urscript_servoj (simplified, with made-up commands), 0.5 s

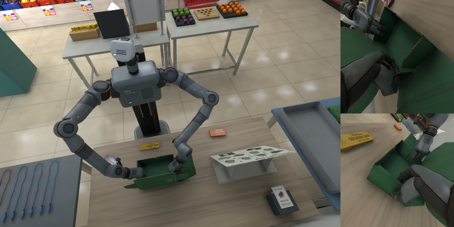R joints 85 60 -127 92 -7 23 69, 526 -136 827, 8 -2 -100, 9 100 -1, 9, tips 18 34 122, 25 59 123, 6 59 123, -14 43 56. L joints 56 58 -81 105 61 -32 -31, 581 110 828, 42 14 -90, -3 99 15, 0, tips 17 -36 108, 24 -51 109, 6 -45 63, -14 -43 56. Torso joints 675. Base. Camera 846 35 1975, -54 12 -83, 27 96 -4
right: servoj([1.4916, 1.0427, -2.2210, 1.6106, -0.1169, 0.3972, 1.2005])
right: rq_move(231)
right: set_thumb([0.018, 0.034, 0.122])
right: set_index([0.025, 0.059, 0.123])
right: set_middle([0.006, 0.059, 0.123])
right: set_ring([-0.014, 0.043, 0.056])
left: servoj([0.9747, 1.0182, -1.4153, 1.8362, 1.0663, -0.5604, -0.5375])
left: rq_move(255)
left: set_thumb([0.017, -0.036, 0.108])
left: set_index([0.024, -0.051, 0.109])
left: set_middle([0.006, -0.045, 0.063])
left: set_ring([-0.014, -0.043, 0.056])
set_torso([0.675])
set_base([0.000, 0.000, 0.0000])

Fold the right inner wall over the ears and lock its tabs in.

right: servoj([1.2091, 1.1740, -1.9428, 1.6437, -0.0523, 0.4211, 0.9190])
right: rq_move(255)
right: set_thumb([0.021, 0.063, 0.109])
right: set_index([0.024, 0.047, 0.118])
right: set_middle([0.006, 0.043, 0.116])
right: set_ring([-0.014, 0.043, 0.057])
left: servoj([0.9747, 1.0141, -1.4169, 1.8283, 1.0571, -0.5668, -0.5326])
left: set_thumb([0.024, -0.058, 0.093])
left: set_index([0.023, -0.034, 0.097])
left: set_ring([-0.013, -0.043, 0.057])
set_base([0.000, 0.000, -0.0001])
